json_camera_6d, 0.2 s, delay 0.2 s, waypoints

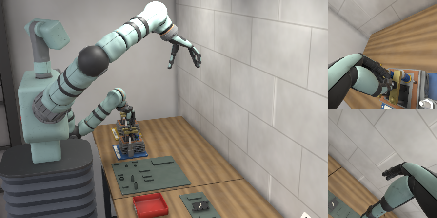R 69 -154 1434, 3 95 31, 97 -10 22, 81, tips 13 -10 103, 18 89 104, 3 90 105. L -172 82 2119, 3 95 30, -43 28 -86, 7, tips 13 -29 105, 21 -48 106, 5 -48 106. Base. Camera 1756, -3 -95 -30
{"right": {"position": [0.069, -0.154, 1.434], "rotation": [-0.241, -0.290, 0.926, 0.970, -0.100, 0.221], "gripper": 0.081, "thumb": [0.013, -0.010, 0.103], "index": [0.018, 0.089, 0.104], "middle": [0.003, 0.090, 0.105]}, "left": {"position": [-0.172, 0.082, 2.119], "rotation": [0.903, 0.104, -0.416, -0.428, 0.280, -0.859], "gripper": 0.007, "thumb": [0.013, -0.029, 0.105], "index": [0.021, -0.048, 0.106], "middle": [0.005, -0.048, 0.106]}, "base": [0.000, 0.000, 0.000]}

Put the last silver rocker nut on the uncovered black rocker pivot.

{"right": {"position": [0.069, -0.154, 1.433], "rotation": [-0.240, -0.290, 0.926, 0.970, -0.098, 0.221], "gripper": 0.081, "thumb": [0.013, -0.010, 0.103], "index": [0.018, 0.089, 0.104], "middle": [0.003, 0.090, 0.105]}, "left": {"position": [-0.172, 0.086, 2.122], "rotation": [0.905, 0.106, -0.412, -0.424, 0.282, -0.861], "gripper": 0.000, "thumb": [0.014, -0.040, 0.101], "index": [0.019, -0.041, 0.103], "middle": [0.005, -0.042, 0.103]}, "base": [0.000, 0.000, 0.000]}
